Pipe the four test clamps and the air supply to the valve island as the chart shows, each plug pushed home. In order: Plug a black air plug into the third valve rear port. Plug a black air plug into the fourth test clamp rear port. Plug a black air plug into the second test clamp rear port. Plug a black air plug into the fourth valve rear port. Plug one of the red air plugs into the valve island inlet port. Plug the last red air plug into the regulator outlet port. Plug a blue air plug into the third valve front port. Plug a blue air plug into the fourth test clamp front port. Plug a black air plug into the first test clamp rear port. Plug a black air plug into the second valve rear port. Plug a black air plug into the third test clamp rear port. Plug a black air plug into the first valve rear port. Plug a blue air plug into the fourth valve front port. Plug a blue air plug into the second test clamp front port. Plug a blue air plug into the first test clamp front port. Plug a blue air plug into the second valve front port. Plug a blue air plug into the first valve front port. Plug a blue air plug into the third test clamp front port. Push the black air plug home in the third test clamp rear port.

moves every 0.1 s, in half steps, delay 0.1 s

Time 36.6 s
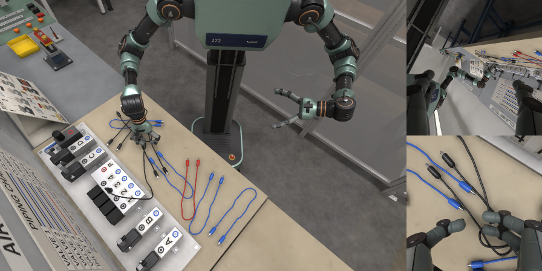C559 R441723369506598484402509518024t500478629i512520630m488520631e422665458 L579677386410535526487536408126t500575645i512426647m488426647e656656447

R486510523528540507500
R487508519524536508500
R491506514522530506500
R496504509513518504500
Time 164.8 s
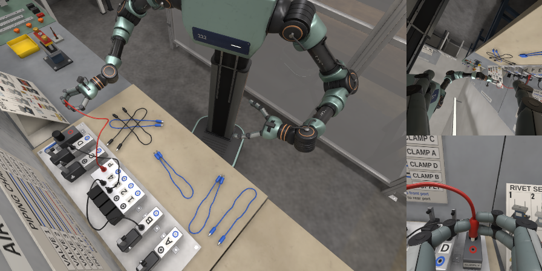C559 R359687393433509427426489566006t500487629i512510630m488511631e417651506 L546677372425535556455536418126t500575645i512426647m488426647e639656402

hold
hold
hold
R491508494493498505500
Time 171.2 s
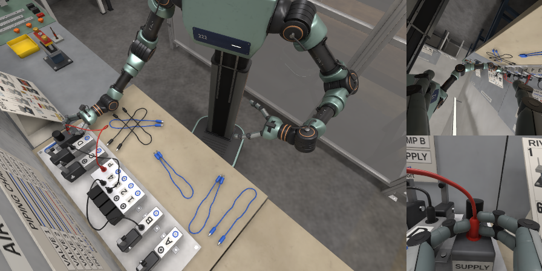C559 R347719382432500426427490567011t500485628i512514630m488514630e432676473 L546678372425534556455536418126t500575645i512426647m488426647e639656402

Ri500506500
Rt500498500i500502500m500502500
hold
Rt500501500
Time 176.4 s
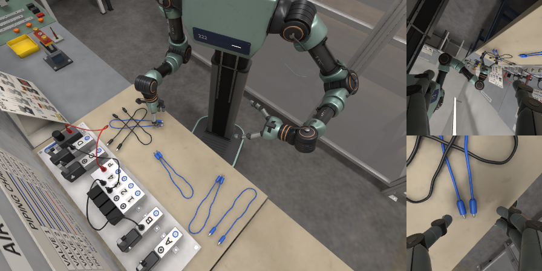C559 R450726408508600502510497599074t500454646i512545647m488545646e475684479 L546678372425534556455536418126t500575645i512426647m488426647e639656402

hold
R496504519505500503500
R492510534509498504500
R492518540511498504500
R493520538509498504500
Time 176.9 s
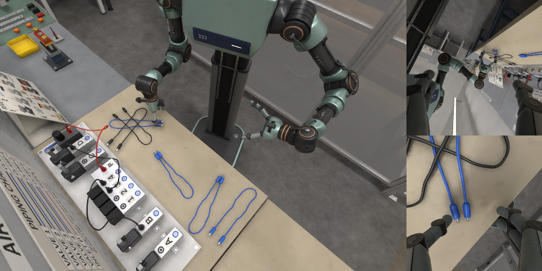C559 R449728412506600506510493599074t500454646i512545647m488545646e475684481 L546678372425534556455536418126t500575645i512426647m488426647e639656402

R497518525
R500512510
R499508504
R499504504
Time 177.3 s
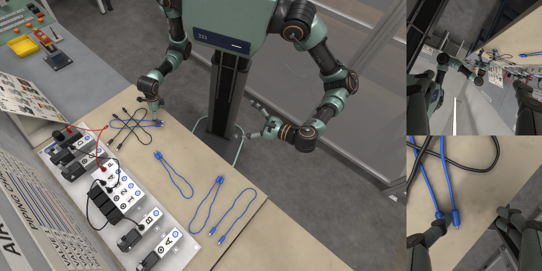C559 R448731417504599509509490599074t500454646i512545647m488545646e475683484 L546678372425534556455536418126t500575645i512426647m488426647e639656402

R501506504
R501508504
R501506506
R500502508
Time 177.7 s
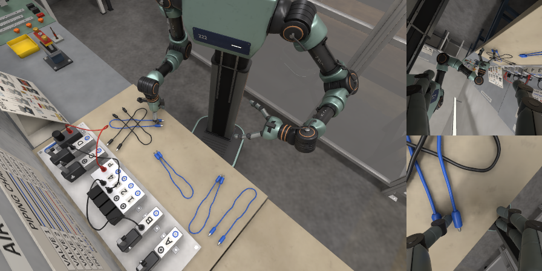C559 R448733417504599510509490599074t500454646i512545647m488545646e475683485 L546678372425534556455536418126t500575645i512426647m488426647e639656402

R501500514
R502500520
R501500524
R501500524t500503498i500497498m500497498
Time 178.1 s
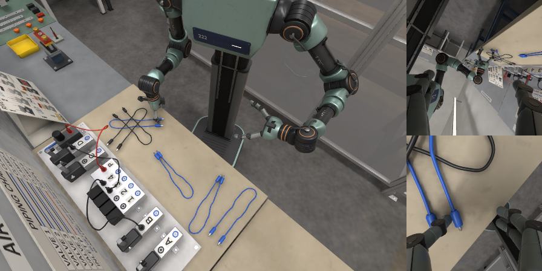C559 R449733420504599509509490599074t500453646i512545647m488545646e475682487 L546678372425534556455536418126t500575645i512426647m488426647e639656402

R500504512t500507500i500495500m500495500
R500508500t500516498i500488499m500488499
R498510492498500500500t500525496i500481497m500481497
R499514494t500526494i500481496m500481496
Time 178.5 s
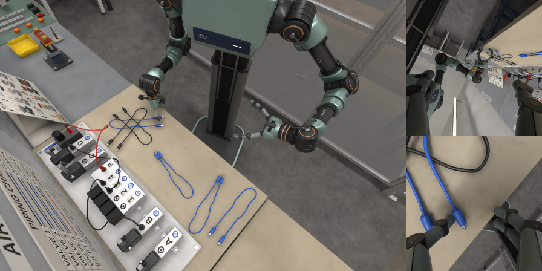C559 R449733421504600508509491599058t500462644i512537646m488537645e474682490 L546678372425534556455536418126t500575645i512426647m488426647e639656402

R499514494500500498500t500521493i500485495m500485495
R499512494498500498500t500509495i500492496m500492496
R499512496i500497497m500496497
R500510498498500500500t500502497i500497497m500497497
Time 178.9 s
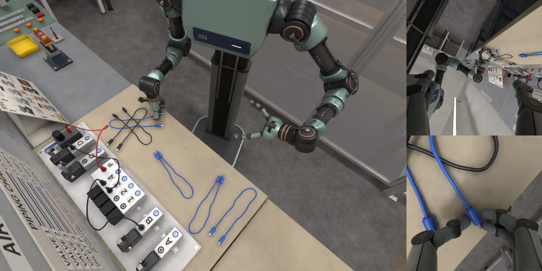C559 R448736419504600507509493599016t500487636i512519640m488520640e474682489 L546678372425534556455536418126t500575645i512426647m488426647e639656402

R499510496t500501497i500495487m500495486
R499510494498500500500t500500495i500490487m500490487
R499508494t500496497i500496491m500496492
R499504496498500500500t500488502i500499500m500499500
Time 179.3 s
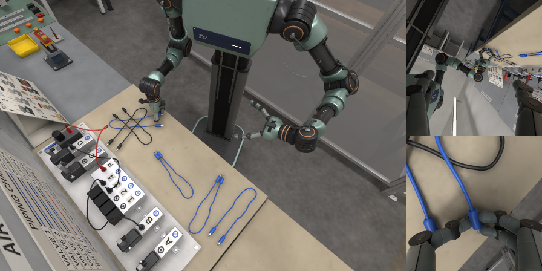C559 R448737418503600506509494599009t500488631i512513628m488514629e475682489 L546678372425534556455536418126t500575645i512426647m488426647e639656402

R499502494496500501500t500481509i500497502m500497501
R499500494t500488508i500493499m500493498
Rt500492504i500503501m500503501
R500506500500500498500t500495496i500514502m500513502
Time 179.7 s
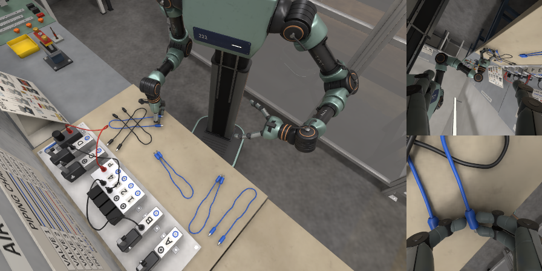C559 R448737417503600504509496600013t500479634i512509629m488510628e476682488 L546677372425534556455536418126t500575645i512426647m488426647e639656402

Rt500493495m500515502
R498504500t500493496i500511501m500510501
Rt500494498
Rt500499500
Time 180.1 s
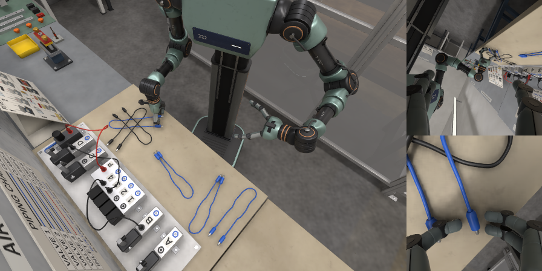C559 R448738416504600504509496600034t500473629i512524631m488524631e475682488 L546678372425534556455536418126t500575645i512426647m488426647e639656402

Rt500502501
hold
hold
hold
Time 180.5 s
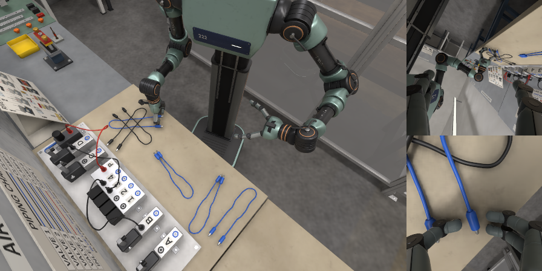C559 R448738417504600504509496600034t500473629i512525631m488525631e475682488 L546678372425534556455536418126t500575645i512426647m488426647e639656402

hold
R494498501500488498500
R490498500497474496500
R488496500497468494500
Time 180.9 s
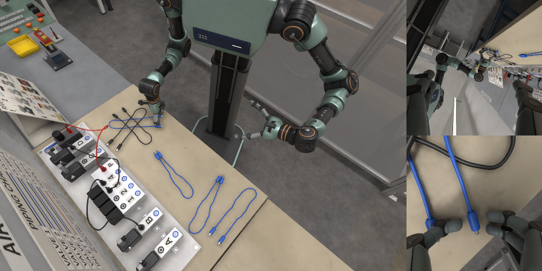C559 R448738416504600504503496600034t500474629i512525631m488525631e474682488 L546678372425534556455536418126t500575645i512426647m488426647e639656402

R488498500497470494500
R492504502499482496500
R498510502
R500506502
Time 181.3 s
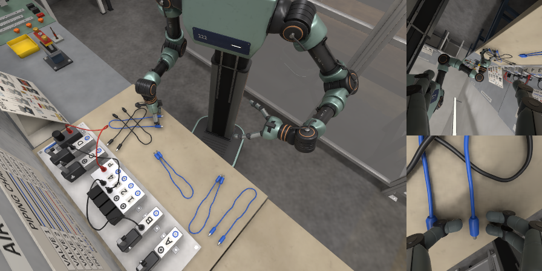C559 R446738416507600504486497599034t500474629i512525630m488525631e469682489 L546678372425535556455536418126t500575645i512426647m488426647e639656402

hold
R500504502500500500500t500503501i500497501m500496500
Rt500504501i500496501m500495500
Ri500496501m500495500
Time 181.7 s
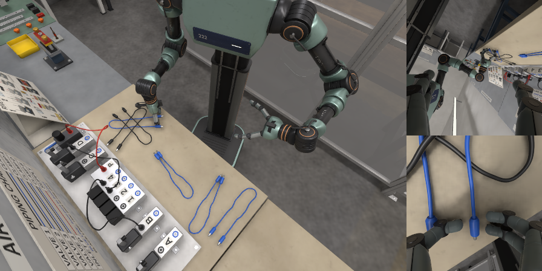C559 R446738416506600503486498599031t500475629i512524630m488523631e469682489 L546678372425534556455536418126t500575645i512426647m488426647e639656402

Rt500503501i500496501m500495500
Ri500496501m500495500
Rt500502500i500496500m500495500
Rt500503500i500496500m500495500
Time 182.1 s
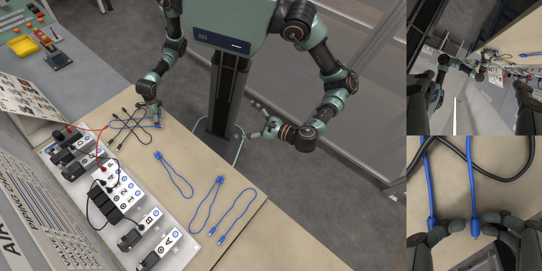C559 R446738416506600503486498599022t500479629i512519630m488517631e469682489 L546678372425534556455536418126t500575645i512426647m488426647e639656402

Rt500503500i500496500m500495500
Rt500503501i500496501m500495500
Rt500503501i500496501m500495500
Rt500504501i500496501m500495500
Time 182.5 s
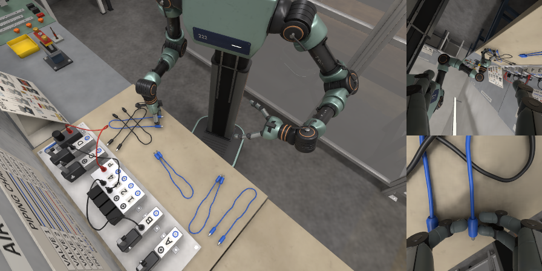C559 R446738416506600503486498599014t500482629i512515630m488512631e469682489 L546678372425534556455536418126t500575645i512426647m488426647e639656402

Rt500499501i500496501m500500499
Ri500496500m500501499
Rt500501500i500501500m500498499
Rt500508497i500496498m500492497
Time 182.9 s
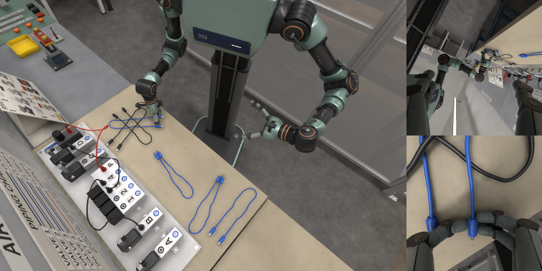C559 R446738416506600503486498599011t500483629i512511630m488511631e469682489 L546678372425534556455536418126t500575645i512426647m488426647e639656402

Rt500515492i500491495m500487493
Rt500518489i500486492m500484490
hold
Rt500516490i500486493m500483491
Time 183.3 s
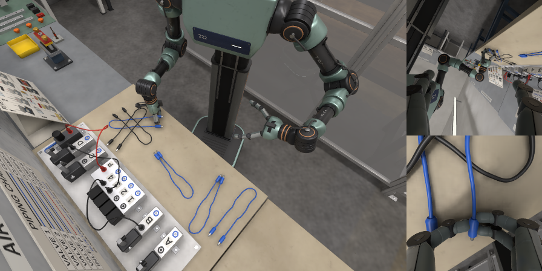C559 R446739416506600504486497599006t500486627i512510629m488510630e469682489 L546678372425534556455536418126t500575645i512426647m488426647e639656402

R500502502m500483490
hold
R500500502
R500482498498496498500
R496462493493490495500
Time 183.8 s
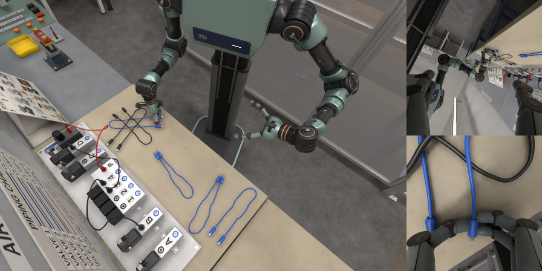C559 R446738416506600504486497599006t500486628i512510629m488509631e469682489 L546678372425534556455536418126t500575645i512426647m488426647e639656402

R491444483486480492500t500514492i500488494m500485492
R485436476482470491500t500512494i500490495m500487493
R482426471478460492500
R479416465474454493500t500513493i500488494m500486492
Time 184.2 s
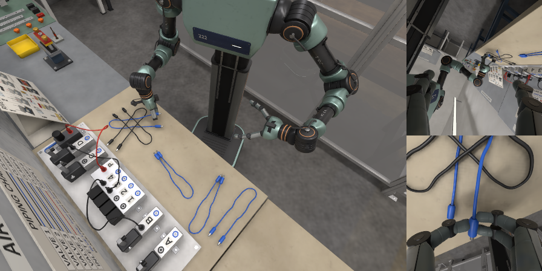C559 R444726412511599495469509595007t500486628i512510630m488509631e460681490 L546678372425534556455536418126t500575645i512426647m488426647e639656402

R479408465474450491500i500489494
R482402469474444491500t500515491i500487493m500485491
R487400476478442490500t500516490i500486492m500484490
R490396482479440488500t500518489i500485491m500482489
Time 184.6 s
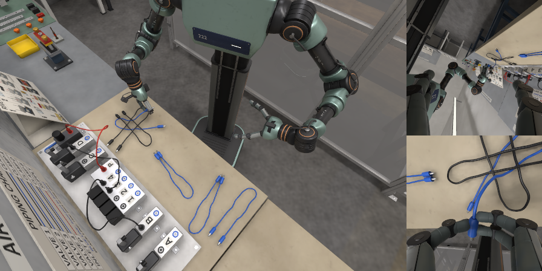C559 R440707404521596483437527573006t500486628i512510630m488509631e437674491 L546678372425534556455536418126t500575645i512426647m488426647e639656402

R492394489482440483500
R491394496484442481500
R489392498485446476500
R487390498485452474500
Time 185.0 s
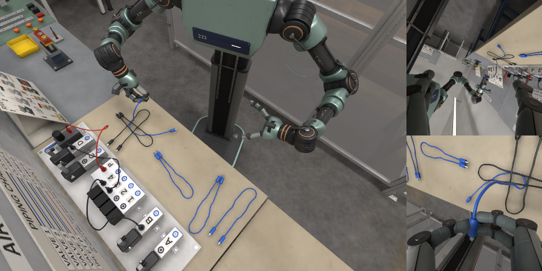C559 R438685402539591484417542537006t500487628i512510630m488509631e411656488 L546678372425534556455536418126t500575645i512426647m488426647e639656402

R485390499482458473500
R483392497480462471500
R481394496476466470500
R479394496473470469500
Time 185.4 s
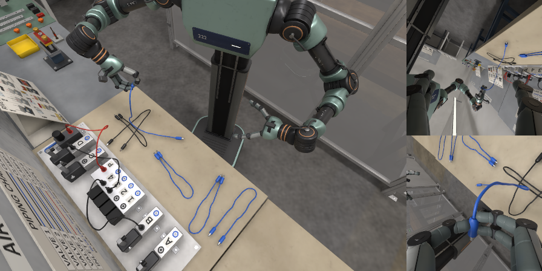C559 R435662401560579488420560505006t500487628i512510630m488509631e399637485 L546678372425534556455536418126t500575645i512426647m488426647e639656402

R477396496470474469500
R475398497466476470500
R473396499461476469500
R472400501459478469500
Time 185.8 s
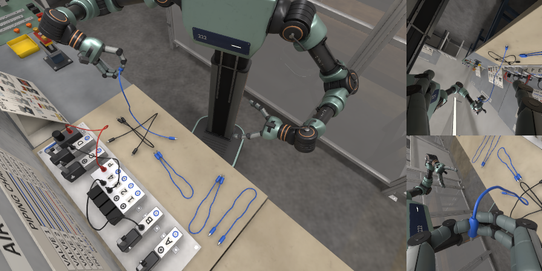C559 R430639400577562485437573476006t500487628i512510630m488509631e395627484 L546678372425534556455536418126t500575645i512426647m488426647e639656402

R471404506458480472500
R471412508458482474500
R473426509463484479500
R478442511468488482500
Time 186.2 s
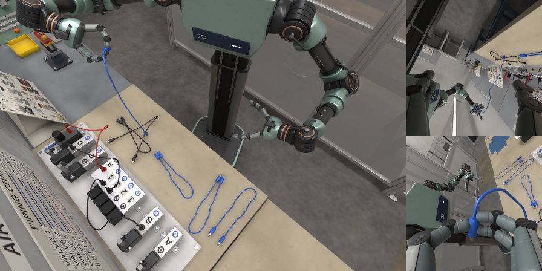C559 R424620400590540481456572446006t500487628i512510630m488509631e394624483 L546678372425535556455536418126t500575645i512426647m488426647e639656402

R487466507482492489500
Rt500515491i500487492m500484490
R504498501500500498500t500512493i500489494m500486492
hold
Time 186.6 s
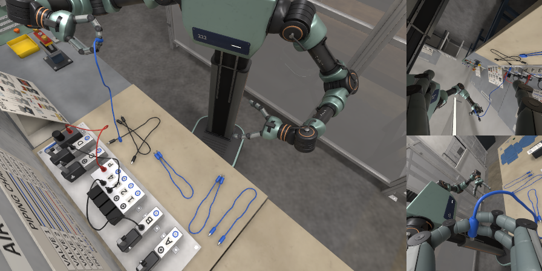C559 R421613401593533482464568436006t500487628i512510630m488509631e394626480 L546678372425535556455536418126t500575645i512426647m488426647e639656402

R503498504
hold
hold
hold
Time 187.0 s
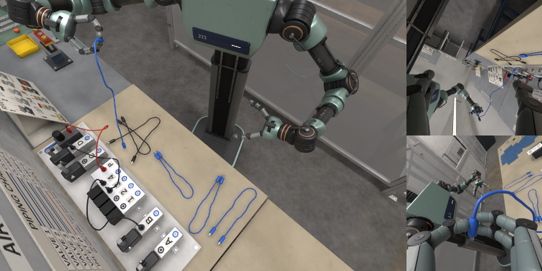C559 R422613401593532481464568436006t500486628i512511631m488509632e394625481 L546678372425535556455536418126t500575645i512426647m488426647e639656402

hold
hold
hold
hold
